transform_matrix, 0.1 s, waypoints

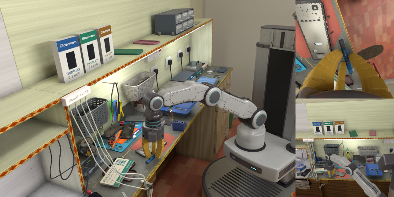R 615 -81 23, 7 -1 -100, -34 94 -3, 19. Camera 1126 675 682, -51 -76 -40, -81 58 -8
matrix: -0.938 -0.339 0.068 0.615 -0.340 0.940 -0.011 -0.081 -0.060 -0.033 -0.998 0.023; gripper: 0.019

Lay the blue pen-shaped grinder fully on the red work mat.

matrix: -0.934 -0.337 0.116 0.594 -0.342 0.939 -0.027 -0.125 -0.100 -0.065 -0.993 0.053; gripper: 0.013
